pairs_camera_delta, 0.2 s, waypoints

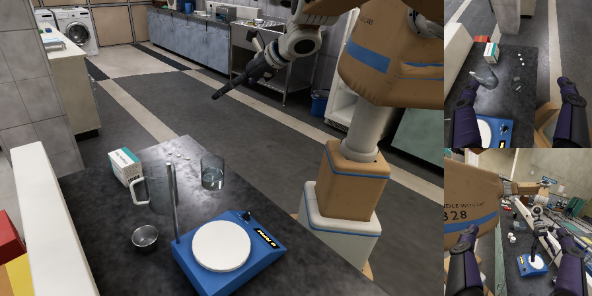R 159 -467 809, 36 57 -74, -90 0 -44, 126, tips 0 -74 146, 0 74 147. L 37 -162 731, -54 29 79, 69 -40 61, 126, tips 0 75 146, 0 -74 147. Camera 659, 1 -84 -55

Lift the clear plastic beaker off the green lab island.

R: position x=+0 y=+1 z=+0 | L: position x=+0 y=+1 z=+1 index index_x=+0 index_y=+0 index_z=+0
